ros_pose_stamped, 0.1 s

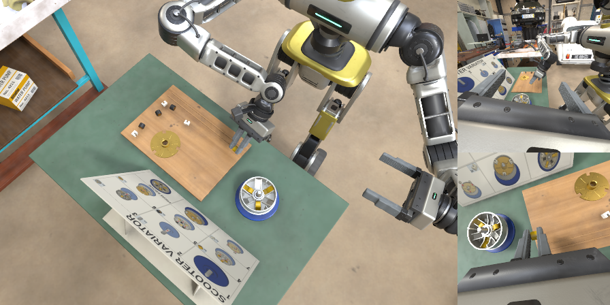R 434 -46 88, 58 -10 -81, -18 -98 -1, 14. L 402 283 307, 1 -100 -7, -96 1 -30, 110. Base. Camera 794 141 1002, -34 -20 -92, -56 83 3
right_pose: {position: {x: 0.4339, y: -0.0456, z: 0.0880}, orientation: {x: 0.947, y: -0.086, z: 0.308, w: 0.024}}
right_gripper: {position: 0.0137}
left_pose: {position: {x: 0.4022, y: 0.2827, z: 0.3070}, orientation: {x: 0.436, y: -0.588, z: 0.550, w: 0.403}}
left_gripper: {position: 0.1100}
base: {forward: 0.0000, left: 0.0000, turn_left: 0.000}

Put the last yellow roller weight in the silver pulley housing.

right_pose: {position: {x: 0.4461, y: 0.0020, z: 0.0975}, orientation: {x: 0.952, y: -0.136, z: 0.272, w: 0.040}}
right_gripper: {position: 0.0127}
left_pose: {position: {x: 0.4024, y: 0.2831, z: 0.3067}, orientation: {x: 0.436, y: -0.587, z: 0.550, w: 0.403}}
base: {forward: -0.0001, left: 0.0000, turn_left: 0.000}
